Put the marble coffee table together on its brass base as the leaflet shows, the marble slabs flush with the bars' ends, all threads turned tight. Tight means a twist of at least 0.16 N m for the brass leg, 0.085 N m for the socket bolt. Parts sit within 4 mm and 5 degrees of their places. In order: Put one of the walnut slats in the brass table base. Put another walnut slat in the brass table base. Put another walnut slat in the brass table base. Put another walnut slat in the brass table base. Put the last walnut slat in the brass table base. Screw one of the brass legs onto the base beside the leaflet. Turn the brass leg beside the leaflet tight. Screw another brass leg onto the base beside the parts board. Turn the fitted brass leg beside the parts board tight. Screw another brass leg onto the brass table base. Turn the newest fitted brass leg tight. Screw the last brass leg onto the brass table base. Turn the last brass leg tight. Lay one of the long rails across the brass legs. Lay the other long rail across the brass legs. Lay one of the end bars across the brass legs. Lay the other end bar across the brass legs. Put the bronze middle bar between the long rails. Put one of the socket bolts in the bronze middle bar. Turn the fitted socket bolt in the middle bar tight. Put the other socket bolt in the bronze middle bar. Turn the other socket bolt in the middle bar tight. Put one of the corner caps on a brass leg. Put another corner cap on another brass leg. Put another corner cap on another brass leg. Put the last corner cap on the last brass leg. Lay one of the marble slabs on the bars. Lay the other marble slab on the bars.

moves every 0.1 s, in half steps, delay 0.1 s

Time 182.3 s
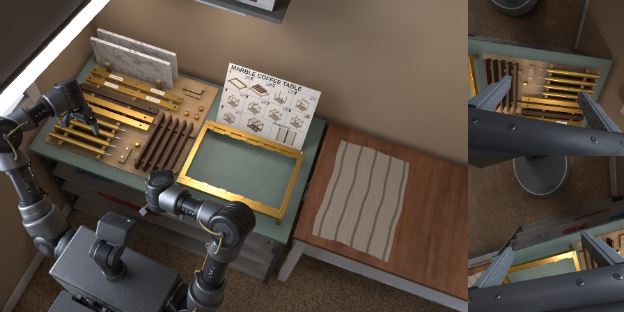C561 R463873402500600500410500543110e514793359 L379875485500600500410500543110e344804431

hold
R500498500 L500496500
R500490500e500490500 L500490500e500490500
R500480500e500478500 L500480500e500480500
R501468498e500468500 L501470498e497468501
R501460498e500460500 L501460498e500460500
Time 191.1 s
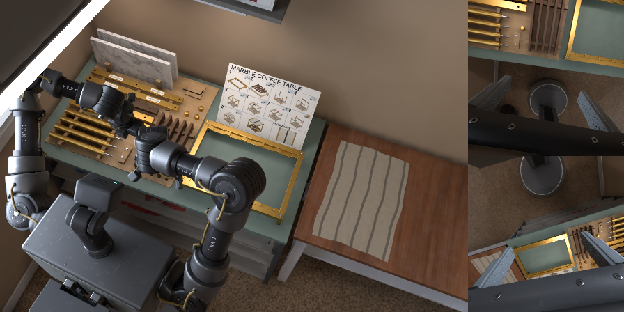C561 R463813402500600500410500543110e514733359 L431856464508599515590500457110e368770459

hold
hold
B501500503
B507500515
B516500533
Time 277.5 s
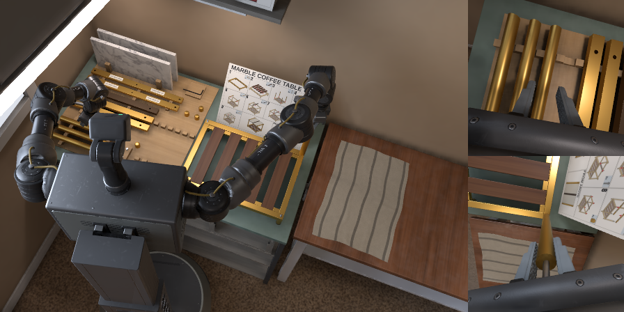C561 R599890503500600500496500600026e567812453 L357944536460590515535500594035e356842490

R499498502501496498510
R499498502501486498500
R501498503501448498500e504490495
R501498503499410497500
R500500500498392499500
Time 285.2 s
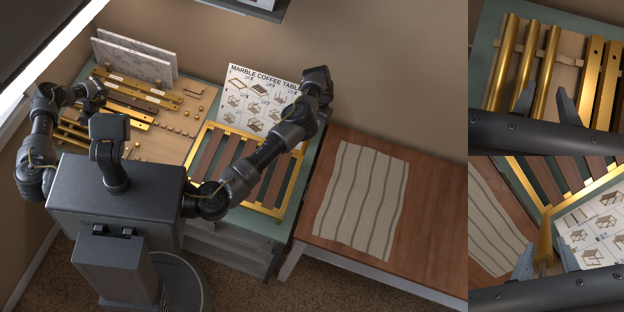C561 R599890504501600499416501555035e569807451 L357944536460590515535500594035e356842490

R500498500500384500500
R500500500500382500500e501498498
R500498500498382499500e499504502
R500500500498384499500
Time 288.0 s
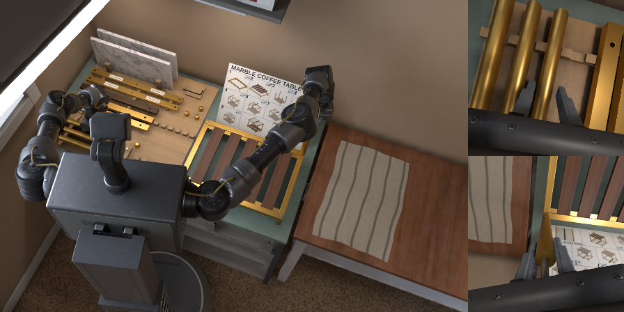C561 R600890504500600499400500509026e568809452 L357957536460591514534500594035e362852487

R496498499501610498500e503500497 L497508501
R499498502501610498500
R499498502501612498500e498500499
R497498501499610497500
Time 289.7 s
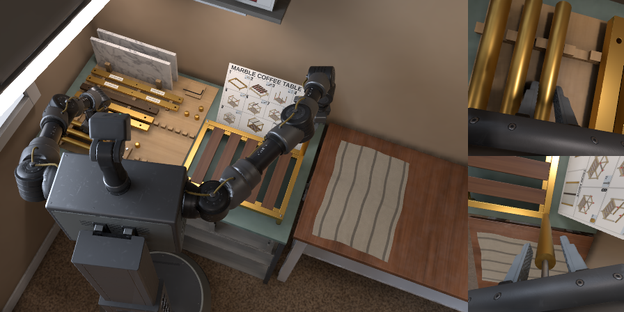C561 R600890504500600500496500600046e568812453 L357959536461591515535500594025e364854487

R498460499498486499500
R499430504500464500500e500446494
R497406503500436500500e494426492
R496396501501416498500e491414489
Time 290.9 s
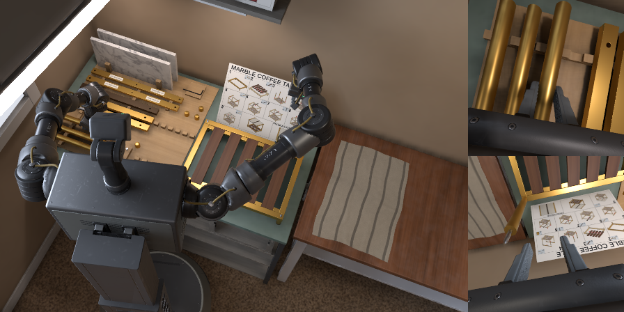C561 R579865512503597525402498518046e578789434 L359949535462592514535500593025e357845489

R408512507523422486500e527522467 L583426475492500479500
R406514505523422486500e521518473 L606450468489500474500
R405516502523422486500e515514479 L613462466488498471500
R402514499521424486500 L615462467488498471500
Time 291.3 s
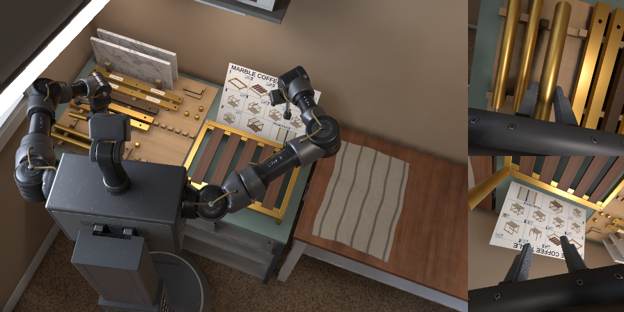C561 R562867513496592539405509471046e582792429 L375938530476596510535499594025e354838491

R397514493522422484500 L616460465488500471500
R396514491522422484500 L618460465489500469500e517484507
R397516489524422484500 L618460463489500469500
R395514488524422484500 L620460464489500469500
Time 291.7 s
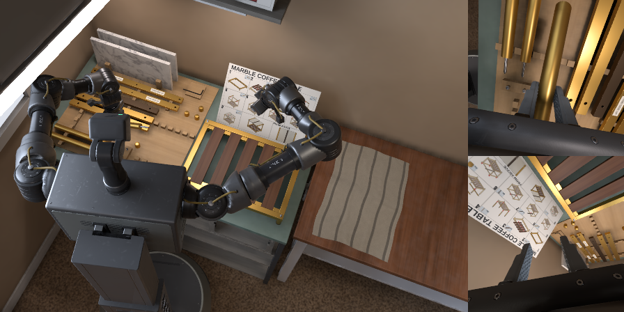C561 R539870512481586548441529425046e583795428 L401930523498600501535500594025e357834492

R396516485524422484500e496508513 L620460464489502469500
R394516484524422484500 L618458465489500469500
R395516482526424485500 L613458466488500471500
R393514481526424485500 L616458465489500469500
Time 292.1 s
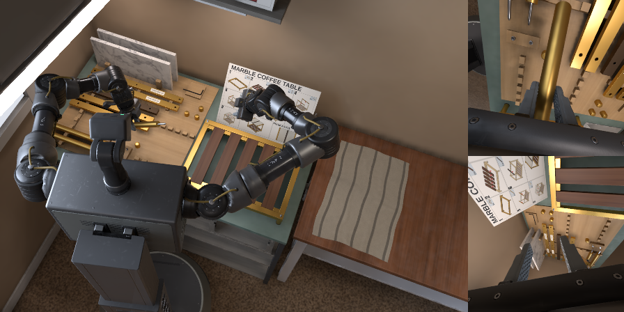C561 R517873509465581547491547412046e581797432 L424922516518598493535500594025e361834493

R391514479528422485500e477506539 L616458465489500469500
R393514480528424485500 L606462468490500472500
R394514478528424485500 L587468475493500477500
R392512477528424485500 L560478481495500484500
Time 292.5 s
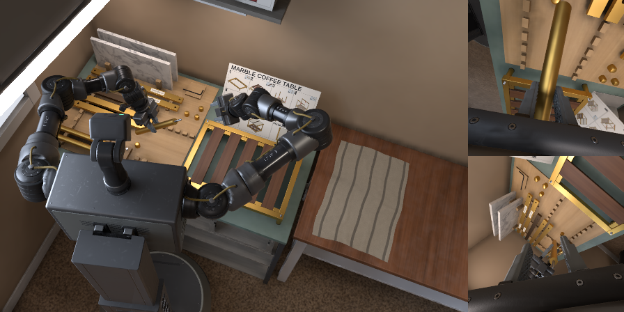C561 R498876505452577541535560428046e578798439 L444915510535593487535500594025e365836493

R391514475528424485500 L528488490
R401514476525430487500e446498559 L507496498499500497500
R418510481520442489500e451496550
R445506487514460494500e465496533 L498498499
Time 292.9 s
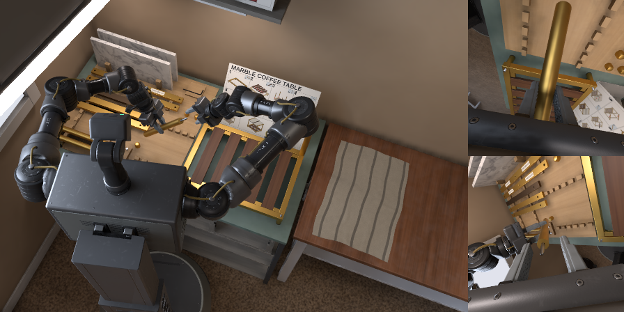C561 R476879500441577526571564470046e566799453 L449913508540591485535500594025e368837493

R473504492507480498500
hold
hold
hold
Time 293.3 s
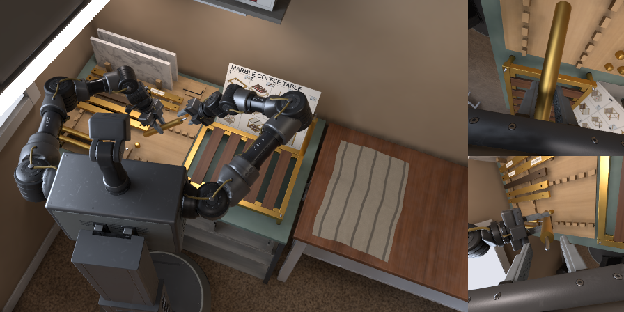C561 R472879500440577523574564479046e563799455 L449913508540591485535500594025e368837493

R488514505
R476530509
R467546513
R464550516499500502500
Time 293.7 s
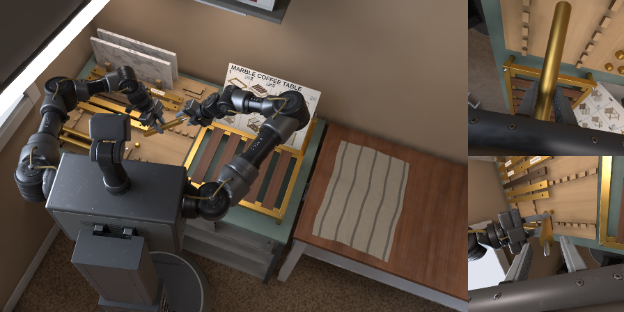C561 R469884501440577523574564479046e560802459 L449913508540591485535500594025e368837493

R467544513
R477530507
R487514502
hold
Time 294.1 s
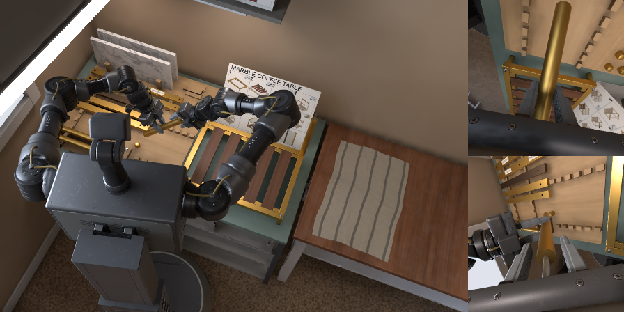C561 R463891503439576522573564478046e555808463 L449913508540591485535500594025e368837493

hold
R500498500500500500460
R500500500500500500460 L500498500
R500500500500500500460
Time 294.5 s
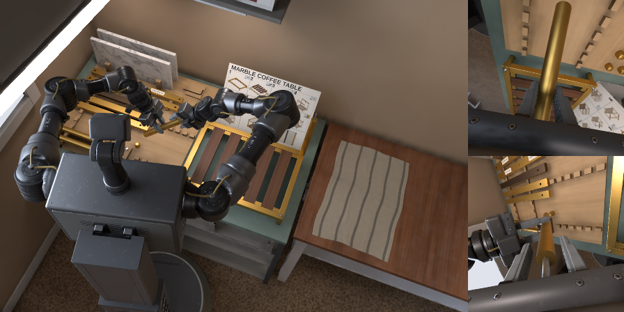C561 R463891503439576522573565479038e555808463 L449913508540591485535500594025e368837493

R500500500500500500462
hold
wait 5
L501498498500502500520
hold
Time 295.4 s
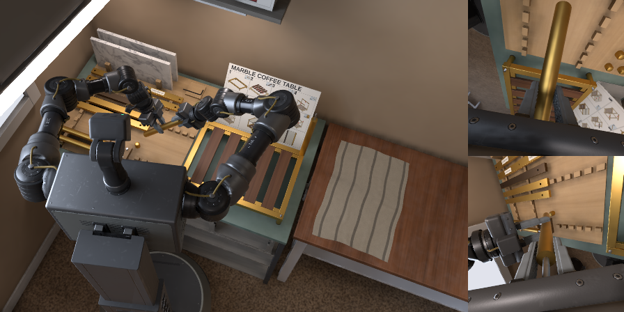C561 R463891503439576522573565479025e555808463 L449913508540591485535500594025e368837493

hold
R498498499500500500500
hold
hold
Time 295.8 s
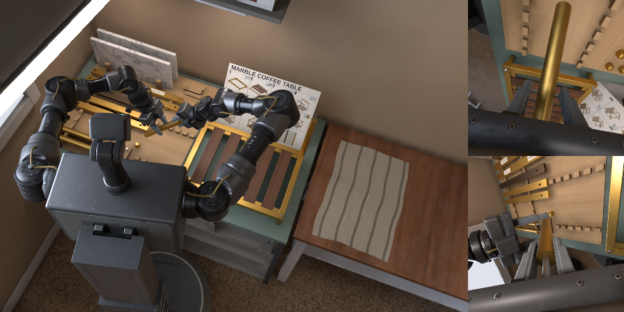C561 R464892503440577522574564478025e555808463 L449913508540591485535500594045e368837493

L493488502
L484466505e479474502
R506506500502496501500 L457462512503498505490e465464504
R516520503503488497500 L424482516506498514500e458466502
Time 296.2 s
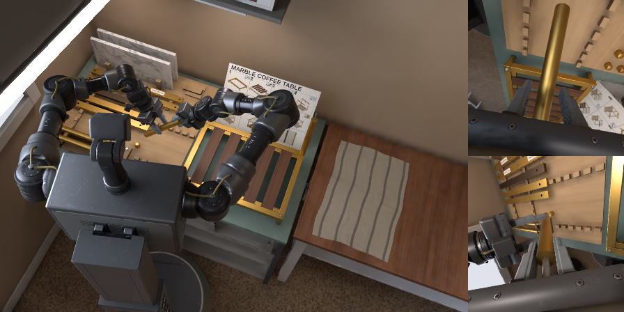C561 R463891503440577522574564478025e555808463 L447908509540591485535500594045e364833493

R526520512507474492500 L398510519507500523500
R529502528513456485500 L389530522509502526500
R529484540516446482500e461450517 L387542519508500528500
R530476545517440478500e454452521 L385546519510500530500
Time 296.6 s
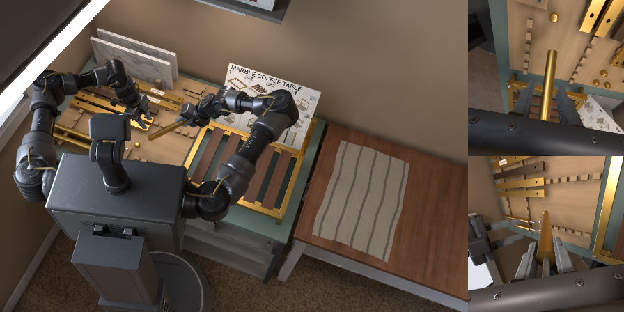C561 R468894506441579515580560494025e553807464 L430910512528596490535500594035e358830493

R531476543517440478500e452462521 L386544517512500529500
R531476543517440480500e452474521 L385544519512500529500
R533476544517440480500e443474522 L388544518511500531500
R532476545517440480500e437474522 L392542519510500530500
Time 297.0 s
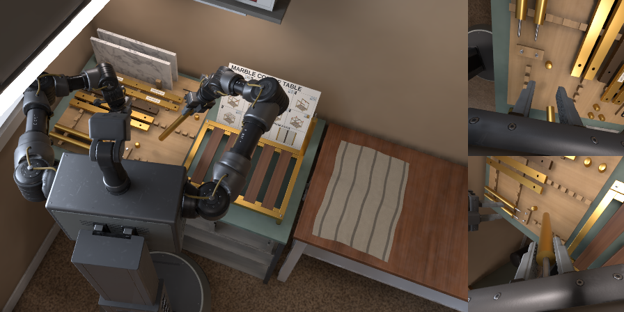C561 R475889516452588498580544540025e540797470 L404920517506600498535500594035e350830491

R535476549517438478500e432480523 L387542519511500531500
R533478548517440478500e430490522 L385544519512500529500
R532478545517440478500e426494521 L385542519512500529500e487498496
R534478546517440480500e423496518 L388542518510500528500e492498498
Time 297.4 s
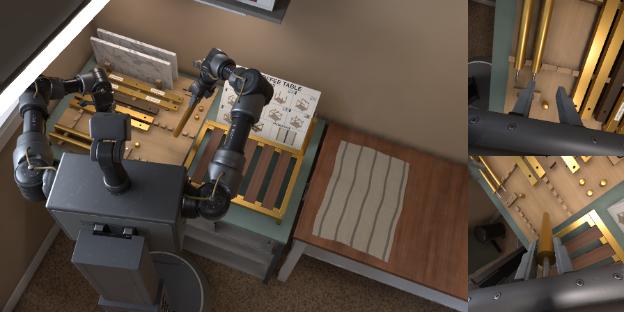C561 R481885524467594492564529572025e529795474 L384928520487599505535500594035e347832490

R535476549517438480500e419500517 L387538519512500529500
R537478549517438478500e416506516 L390542518512500529500
R535480549515438478500e421510513 L408544513509500524500e492538491
R533482550515440478500e428514509 L439548506505500516500
